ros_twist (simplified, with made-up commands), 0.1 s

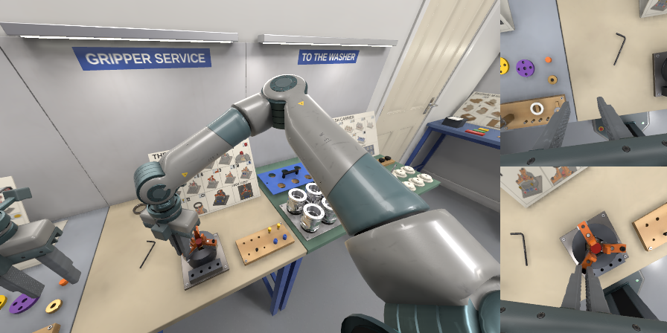R 456 34 107, 0 0 -100, -63 -78 0, 9. L 460 296 161, 0 0 -100, 0 -100 0, 54. Base. Camera 135 -34 588, 75 -34 -56, -41 -91 0

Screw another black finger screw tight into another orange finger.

right_twist: {linear: {x: 0.000, y: -0.001, z: 0.000}, angular: {x: 0.04, y: -0.01, z: -2.15}}
right_gripper: {position: 0.000}
left_twist: {linear: {x: 0.000, y: 0.000, z: 0.000}, angular: {x: 0.00, y: 0.00, z: 0.00}}
left_gripper: {position: 0.054}
cmd_vel: {linear: {x: 0.000, y: 0.000}, angular: {z: 0.00}}
